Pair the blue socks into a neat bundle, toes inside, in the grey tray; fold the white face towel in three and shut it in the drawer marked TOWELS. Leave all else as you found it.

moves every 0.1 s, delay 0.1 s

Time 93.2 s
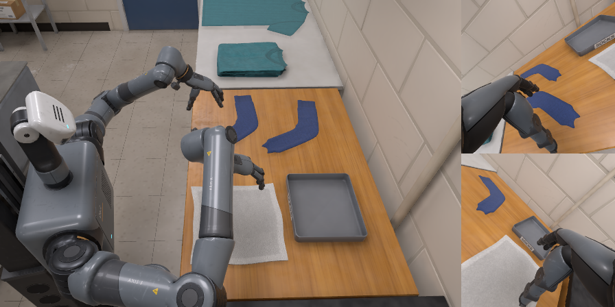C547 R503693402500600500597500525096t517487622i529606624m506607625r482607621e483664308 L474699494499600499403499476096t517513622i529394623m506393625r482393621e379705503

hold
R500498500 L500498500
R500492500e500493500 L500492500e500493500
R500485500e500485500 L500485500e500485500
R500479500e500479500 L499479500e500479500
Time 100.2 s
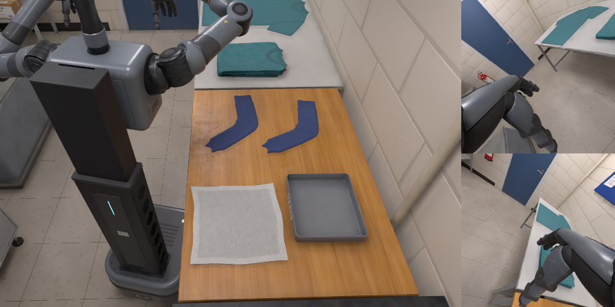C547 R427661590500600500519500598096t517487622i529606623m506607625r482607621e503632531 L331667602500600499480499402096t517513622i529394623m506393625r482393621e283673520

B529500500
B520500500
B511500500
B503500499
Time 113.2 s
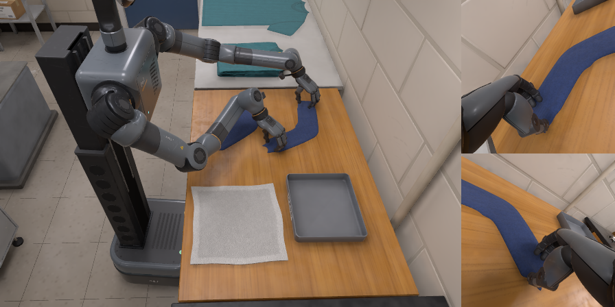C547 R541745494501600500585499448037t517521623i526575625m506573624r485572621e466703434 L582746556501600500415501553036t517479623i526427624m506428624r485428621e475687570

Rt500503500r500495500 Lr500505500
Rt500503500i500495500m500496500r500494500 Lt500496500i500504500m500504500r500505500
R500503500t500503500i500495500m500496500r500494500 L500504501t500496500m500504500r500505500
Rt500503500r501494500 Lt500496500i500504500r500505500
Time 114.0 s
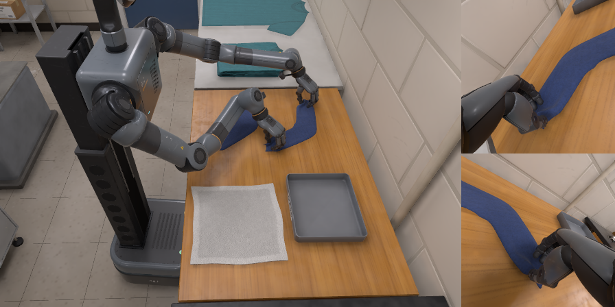C547 R541745494501600500585499448022t517527623i525566625m506565624r487557621e466703434 L583746556501600500415501553021t517472624i525434624m506436624r486441621e475687570

Rt500504500i500495500m500496501r501494500 Lt500495500i500504500r501506500
Rt500504500i499495500m500496500r501494499 Lt500495500m500504500r501506500
Rt500504500i499494500m500495500r500495499 Lt500495500i500504500m500504500r501506500
Rt500504500i499494500m500495500 Lt500495500m500504501r500505499
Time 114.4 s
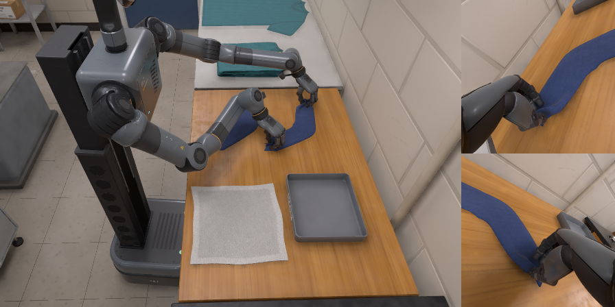C547 R541745494501600500585499448013t517532623i525562625m506560624r487550621e466703434 L583746556501600500415501553011t516467624i525438624m506441624r487448621e475687570

Rt500505500i499494499m500495500 Lt500495500i500504501m500504501
Rt500505500i499493499m500495500 Lt500495500i500504500m500505500
Rt500505500i499494500m500495500 Lt500494500i500505500m500505500r500501500
Rt500506500i499494500m500495500 Lt500494500i499506500m500506500
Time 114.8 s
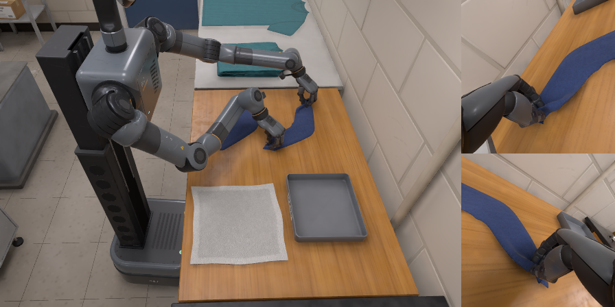C547 R541745494501600500585499448003t516535624i524556625m506554625r487548621e466703434 L583746556501600500415501553003t516462624i524442625m506446625r487452621e475687570

Rt501507500i500500499m500495500 Lm500501500
Rt501508500m500495500 Lt501497499i499508499m500501499
R500503500t501505498i500496499m500499499 L499505502t501495498i499508498m500503498
Rt502519493i499486497m500495497 Lt502480493i499511495m500507497
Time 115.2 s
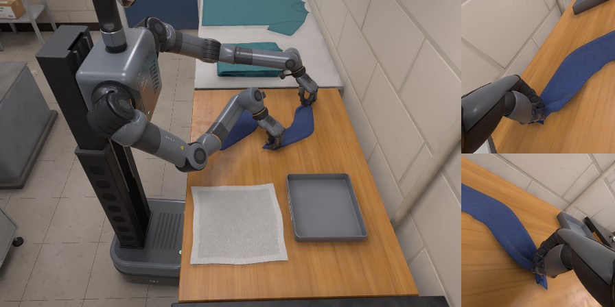C547 R541744494501600500585499448000t516538625i524555625m506550626r487548621e466703434 L583745556501600500415501553001t516463625i524445626m506446625r487453621e475687570

R500504499t504532484i498478492m500490494 Lt505465485i499517491m500511495
Rt506540478i498474488m500487493 Lt507456477i498523488m500514493
Rt506534480
hold
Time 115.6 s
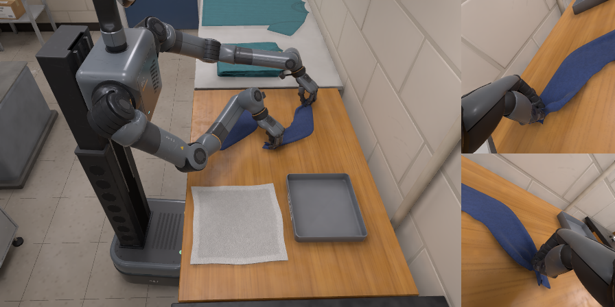C547 R541745494501600500585500448000t515546622i524550625m506549624r487548621e466703434 L583745556501600500415501553000t516461625i524445625m506446625r487453621e475687570

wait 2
R501500500500500500500
R501499500t506526486i499483492m500493496r500503501
R501498499t503502497i500502499m500508499r499513502
R500496499t502478501i502522500m500524501r498522501
R500494500t501470502i502525499m500525500r498523500
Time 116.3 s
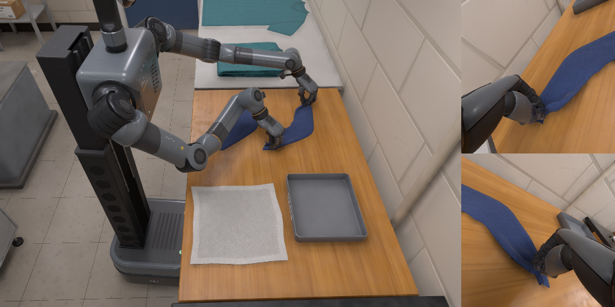C547 R541744494501600500585500448000t516546622i524552625m506551624r487552622e466703434 L583745556501600500415501553000t516461625i524446625m506446625r487453621e475687570

R501493501t501472503i502521500r499515499
R501492501t500485501i501511500m500509500r499510499
R501493500
R501494500i500501500
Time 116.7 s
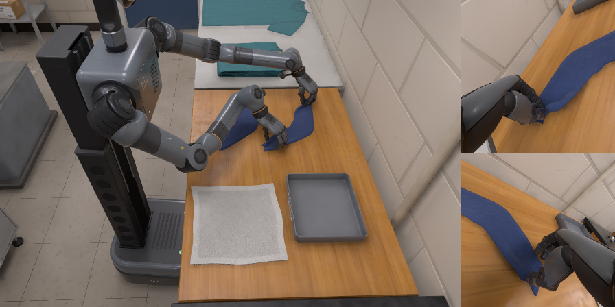C547 R541741494501600500585499448043t517517624i526577625m506576624r485575621e466703434 L583745556501600500415501553000t516461625i524446625m506446625r487453621e475687570

R501496500
hold
hold
hold
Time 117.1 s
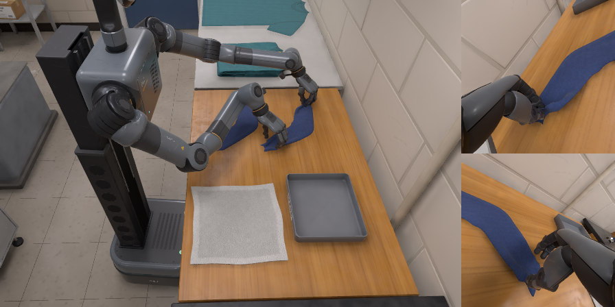C547 R541739494501600500585500448046t517515624i526578625m506578625r485578621e466703433 L583745556501600500415501553000t516461625i524446625m506446625r487453621e475687570

hold
hold
R501502501
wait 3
R505507505500500501500t500502500i500498500m500498500r500498500e506494502
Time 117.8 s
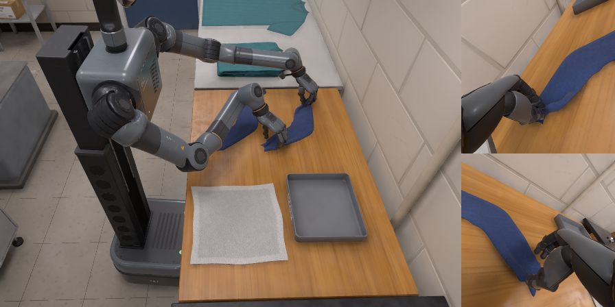C547 R541739494501600500585500448046t517515624i526578625m506578625r485578621e466703434 L583745556501600500415501553000t516461625i524446625m506446625r487453621e475687570

R508514508t500505499e510490504
R507516506t500502500e506493504
R503513503e501499502
R501508501t500499500
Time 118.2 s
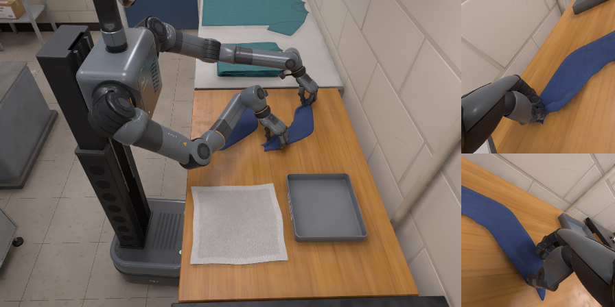C547 R543744496500600500585500448042t517518624i526576625m506576625r485576621e469700435 L583745556501600500415501553000t516461625i524446625m506446625r487453621e475687570

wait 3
Rm500501500
hold
Rt500502500i500498500m500498500r500498500
Rt500505500i500495500m500495500r500495500
hold
R500504500i500495500m500495500r500495500
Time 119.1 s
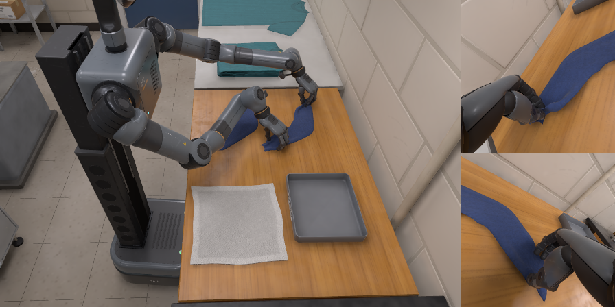C547 R543745496501600500585499448039t517519623i526575625m506574625r485574621e469700435 L583745556501600500415501553000t516461625i524446625m506446626r487453621e475687570

Rt500504500i500495500m500495500r500495500
Rt500504500i499495500m500495500r500495500
Rt500504500i499494500m500495500r500495500
Rt500504500i499494500m500495500r500495500
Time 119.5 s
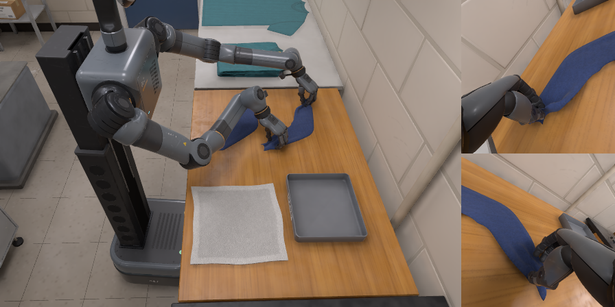C547 R543745496501600500585499448029t516523624i526570625m506568625r486568621e469700435 L583745556501600500415501553000t516461625i524446625m506446626r487453621e475687570

Rt500504500i499494500m500495500r500495500
R500504500t500504500i499494500m500495500r500495500
Rt500505500i499493500m500495500r500495500
Rt500505500i499493500m500495500r500495500
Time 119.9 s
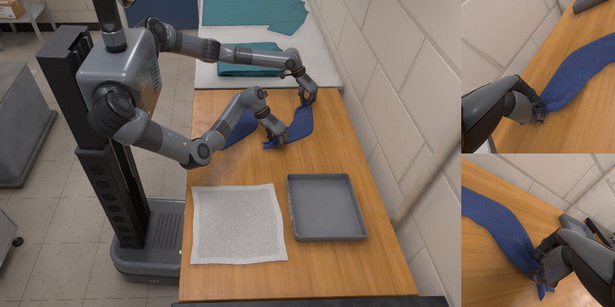C547 R543744496501600500585499448019t516527624i525564625m506562625r486562621e469700435 L583745556501600500415501553000t516461625i524446625m506446626r487453621e475687570

R500504500t500505500i499493499m500495500r500495500
Rt500505500i499492499m500494500r500495500
Rt500505500i499493500m500494500r500495500
Rt501506500i499494500m500494500r500495500
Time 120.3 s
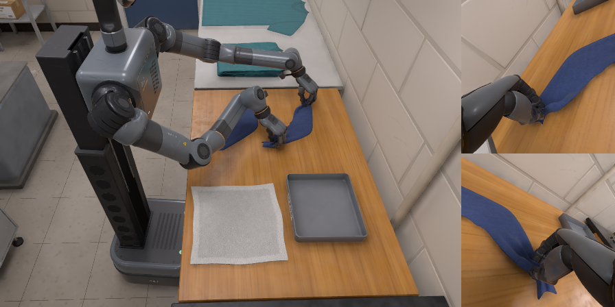C547 R544744496501600500585500448007t516532624i524557625m506555625r487555621e469700435 L583745556501600500415501553000t516461625i524446625m506446625r487453621e475687570

Rt501506500i499493499m500494500r500495500
Rt501507499i499493498m500495499r500495500
Rt501508498
Rt503524491i499486494m500493496
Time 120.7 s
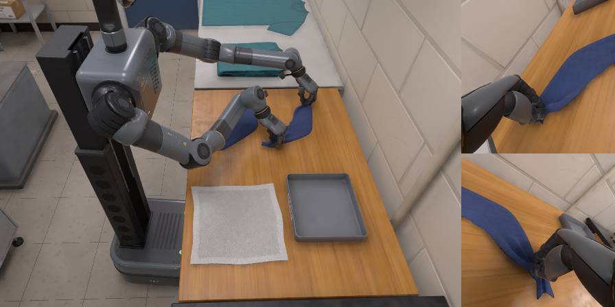C547 R544744496500600500585500448000t516535625i524552625m506550626r487549621e469700435 L583745556501600500415501553000t516461625i524446625m506446626r487453621e475687570

Rt505536483i498479490m500489493
Rt506541478i498475487m500487492
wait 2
R498493498 L495494501500499501500
R495481497500499500500 L489482500500498501500
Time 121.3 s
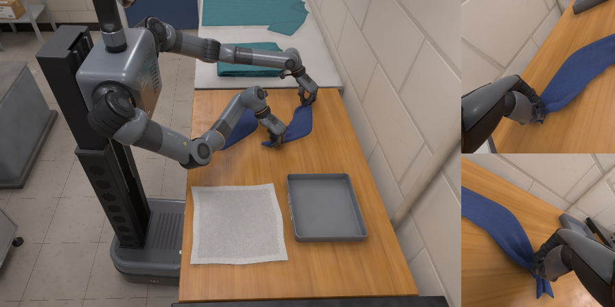C547 R543744496500600500585500448000t516536624i524551625m506551626r487547621e469700435 L582745556501600500415500553000t516461625i524445625m506446626r487453621e475687570

R492468495500497500500 L485468500500497500500
R489460494500496500500 L481459499500496500500
R487456493500496500500 L478456498500496500500
R486458492500495500500e504497488 L475458498500496500500
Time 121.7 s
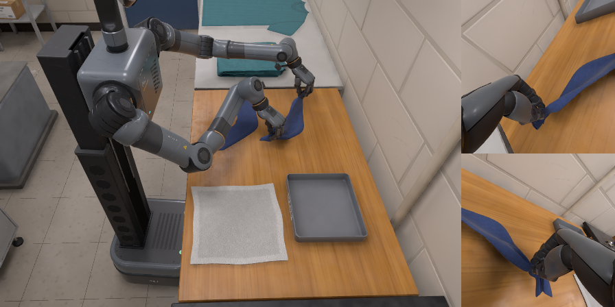C547 R540730494500600500587500452000t515537624i524551625m506551626r487547621e469700431 L575731556500600500413500548000t516461625i524446625m506446626r487453621e468687578

R481466491500495501500e502499486 L468466498500495500500
R475475490499494501500e501500481 L460475497500494500500
R470484490499494500500e502498474 L454484497500494501500
R467490490500494500500e503496471 L451490497500494501500
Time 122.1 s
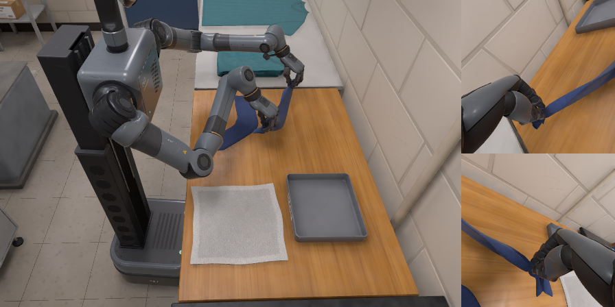C547 R531717490500600500591500459000t515537624i524551625m506551626r487547621e470700425 L561718555501600501409501541000t516461625i524446625m506446626r487453621e456686588

R465499493500495501500e497501477 L451499499499494501500
R464508497500496501500e491506485 L452508503499496501500
R464519504500497501500e490508490 L456519508500498501500
R463527510e491508495 L460527511
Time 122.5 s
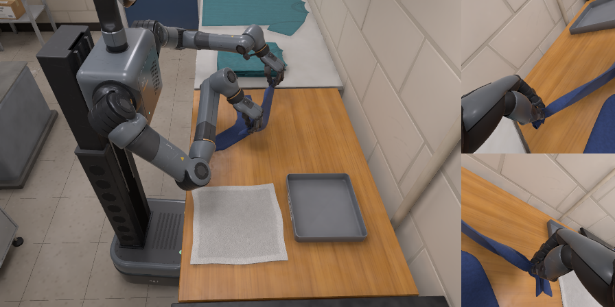C547 R516717488500600501594500465000t515537624i524551625m506551626r487547621e469701415 L540719555501600500406500535000t516461625i524446625m506446626r487453621e437687595

R463531512e489510500 L463532513
R465531513 L465532513
R466531513 L465532512
R468529512 L467529512
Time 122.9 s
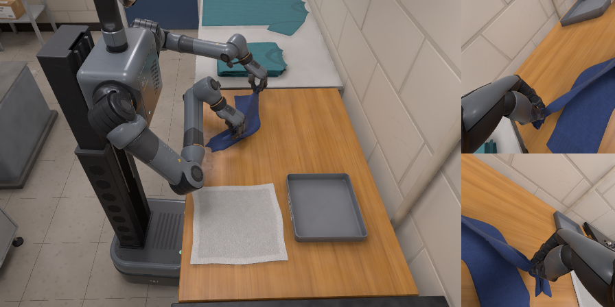C547 R500731493500600500594500466000t515537624i524551625m506551626r487547621e464705414 L524732561500600500406500534000t516461625i524446625m506446626r487453621e418688596

R473524509 L473524510
R481518506 L481519507
R491512503 L492513503
R500509500 L500509500
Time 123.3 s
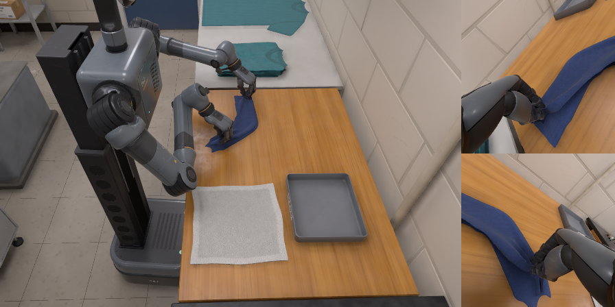C547 R490740497500600500594500466000t515537624i524551625m506551626r487547621e458709416 L514741564500600500406500534000t516461625i524446625m506446626r487453621e405688595

R505508498 L505507498
R505508498e503498497 L505508498
R503505499 L503505499
hold
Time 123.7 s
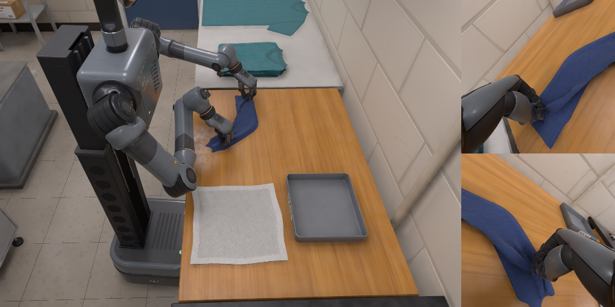C547 R491743496499600500594501466000t515537624i524551625m506551626r487547621e458710415 L515745564500600500406500534000t515461625i524446625m506446626r487453621e406690594

hold
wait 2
R500500499
hold
hold
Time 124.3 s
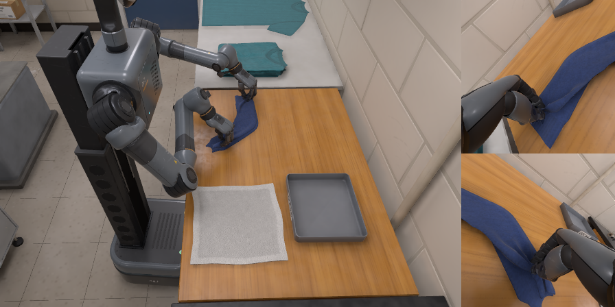C547 R491743496499600500594501466000t515537624i524551625m506551626r487547621e458709415 L515745564500600500406500534000t515461625i524446625m506446626r487453621e406690594

hold
Rt506535482i498479490m500489493r500503500 Lt506463481i498520490m500512494r500497501
Rt503515494i500499499m500503498r499508500 Lt503484493i500504497m500499498r499491501
R500499500t501490499i502516500m500517499r498526502 Lt501511499i502483500m500489498r498474502
Rt501480500i502521500m500523500r498527501 Lt501522500i502483500m500483500r498475500
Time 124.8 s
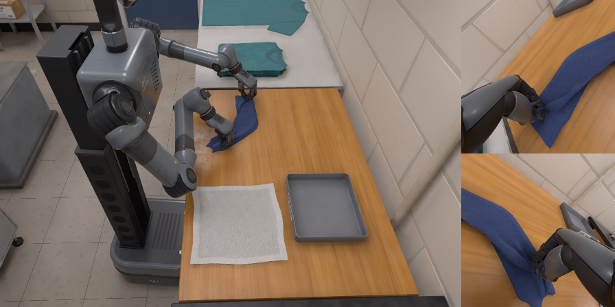C547 R491743496500600500594501466000t515538623i524553626m506554625r487553621e458709415 L515745564500600500406500534000t516460624i524444625m506444625r487447622e406690594

Rt501476501i502521500m500519500r498518499 Lt501526500i502480500m500483500
Rt501487500i501513499r499506498 Lt500515500i501486499m500488501
Rt500497500i500504499m500502500 Lt500504500i501490499m500495500
Lt500499500i501494499
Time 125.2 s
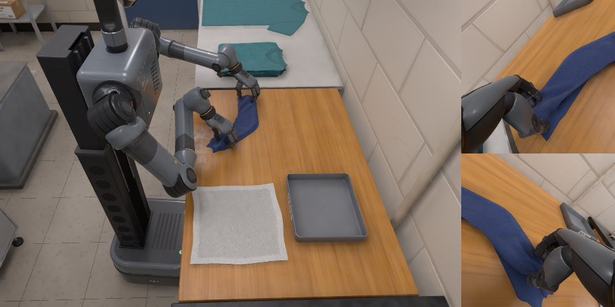C547 R491743496499600500594501466042t517517623i526575625m506576625r485575621e458709415 L515745564500600500406500534043t517483624i526422624m506425625r485425621e406690594

Li500502500
Li500505501
R498500500 L499499500i499505501
R495500502 L496499501i500503500
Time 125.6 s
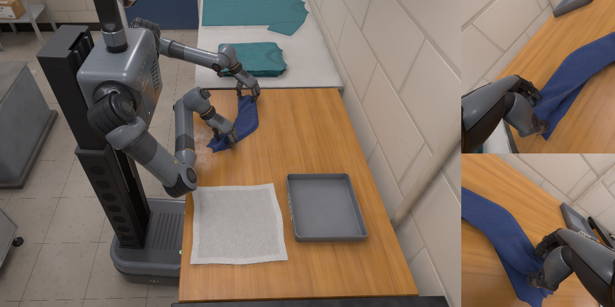C547 R491743496499600500594501466040t517518624i526575624m506575625r485575621e458709415 L515745564500600500406500534041t517482624i526423625m506425625r485424621e406690594

R491500503 L490499503
R486499505 L486499505i500501500
R483497506e488508508 L484497506
R484493507e466520515 L485494505
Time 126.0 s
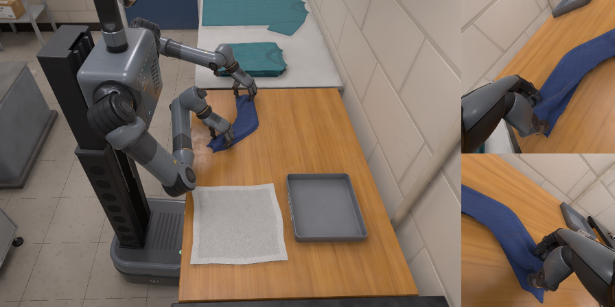C547 R487743498500600500594501466040t517518624i526575624m506575625r485575621e457710416 L511744565500600500406500534041t517482624i526425625m506425625r485424621e403688594

R489486505500499500500e449526521 L489486503
R495477502e449521525 L495476501500501500500
R502475501500493499500e468511517 L501474495500508500500
R508481502500484499500 L504481487500518500500
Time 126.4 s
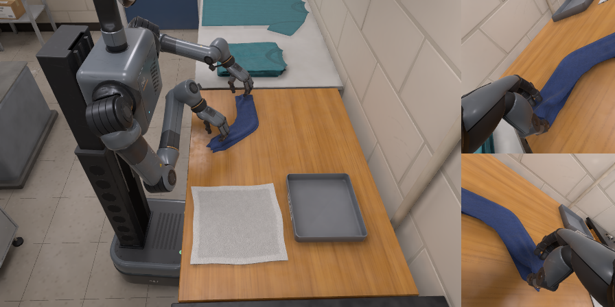C547 R483735499499600501595501468040t517518624i526575624m506575625r485575621e439719424 L507737566500600500407500536040t517482624i526425625m506425625r485424621e398684595

R512489504499477500500 L507489481500526501500
R513496505500474500500 L508495480500529501500
R513499505500474500500 L507499480500529500500
R511501505500474500500 L506500480500529500500
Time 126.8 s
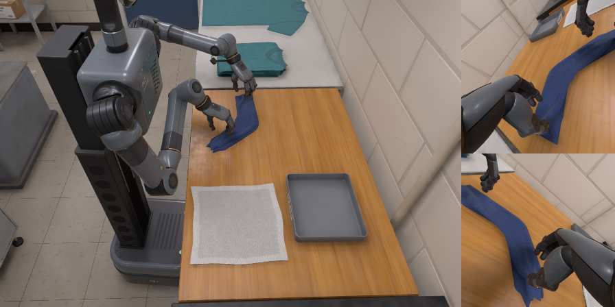C547 R488731501500600500600500501040t517518624i526575624m506575625r485575621e441719421 L510733559500600500427500568040t517482624i526425625m506425625r485424621e407677601

R511501505501474500500 L506500480500529500500
R512501505501473500500 L506501480500529500500
R512501505501474500500e517488480 L506502480500529501500
R512501505501474500500 L507501480500529501500
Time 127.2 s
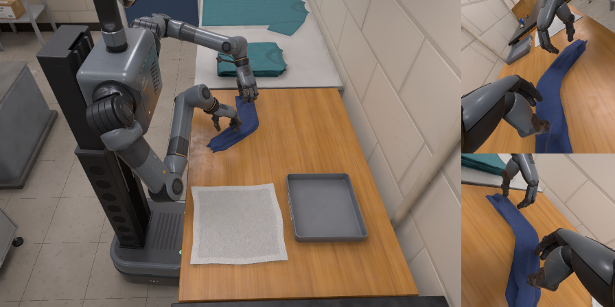C547 R493732503500600500592500540040t517518624i526575624m506575625r485575621e446715412 L512733550500600500462500593040t517482624i526425625m506425625r485424621e420676603

R512503505500474500500 L507502480500529500500
R512506505500474501500 L506505480500528500500
R510514504500478501500 L505513483500524500500
R507524503501484500500 L504524488500517500500
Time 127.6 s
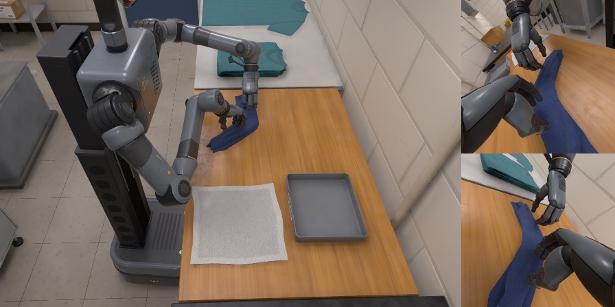C547 R498735506500600499567501574040t517518624i526575624m506575625r485575621e455709405 L515736541500600500508500600040t517482624i526425625m506425625r485424621e439681598

R504528501501491500500 L501527493500510500500
R501523501 L500523498500504500500
R500515500500499500500 L499515500
R499507500
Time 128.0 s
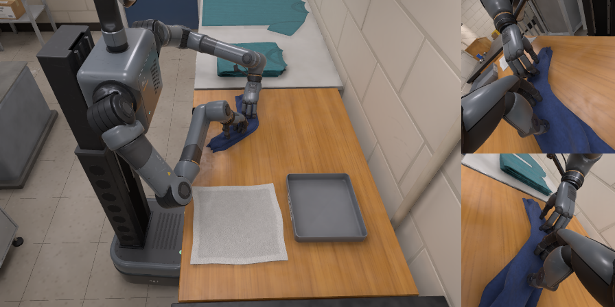C547 R500744507500600500561500579040t517518624i526575624m506575625r485575621e454709403 L516745539500600500517500599040t517482624i526425625m506425625r485424621e442685595

hold
Rm500501500
Rt501500500 L500504501
R501503500t501506500i500496500m500495500r500495500 L500504500t500495500i500505500m500505500r501506500
R502503501 L499503498
